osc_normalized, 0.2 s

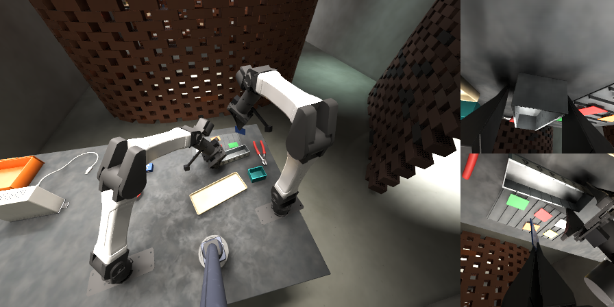R 390 -248 185, 33 32 -89, -64 77 4, 0. L 372 -108 19, 3 -54 -84, 100 6 -1, 72. Camera -88 -26 641, 60 -22 -77, -34 -94 0

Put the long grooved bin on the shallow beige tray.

[0.000, 0.000, 0.000, 0.000, 0.000, 0.000, 1.00, 0.006, -0.007, 0.002, -0.006, -0.005, 0.000, -0.57]
